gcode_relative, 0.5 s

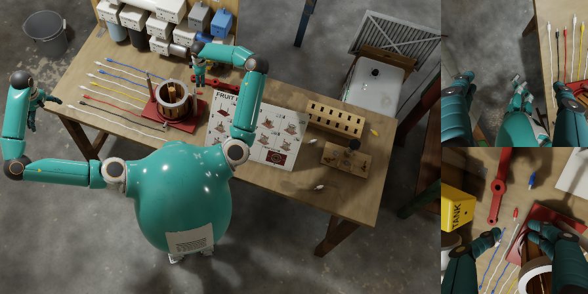R 525 -185 150, 10 -2 -99, -99 13 -10, 44, tips 0 -31 145, 12 30 147, -12 30 147. L 361 469 315, 1 0 -100, 64 -77 1, 126, tips 0 75 145, 12 -74 147, -12 -74 147. Base. Camera -609 12 1771, 42 -12 -90, -22 -98 3

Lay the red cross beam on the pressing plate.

T1 G91 G1 X20.1 Y-55.9 Z-66.7 A-0.1 B-3.6 C-17.2 S57.8
T1 M100 (thumb) 0.0 -9.9 0.3
T1 M100 (index) 0.0 10.1 0.3
T1 M100 (middle) 0.0 9.8 0.3
